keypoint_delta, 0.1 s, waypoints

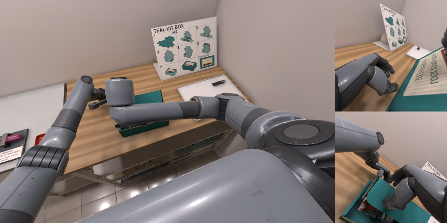R -182 463 360, -3 100 9, -30 -9 95, 49, tips 17 13 123, 26 78 125, 6 78 125, -15 79 121. L -202 593 459, 72 65 -25, -33 0 -94, 28, tips 17 -25 124, 26 -69 125, 6 -69 125, -15 -70 121. Base. Camera 1497, 0 84 55, 100 0 0

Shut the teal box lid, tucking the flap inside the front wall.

R502521484492502526497494510t500506500i500497500m500498500r501494500 L500501500499500497501499506t500500500i500500500m500499500r500500499 B500500500
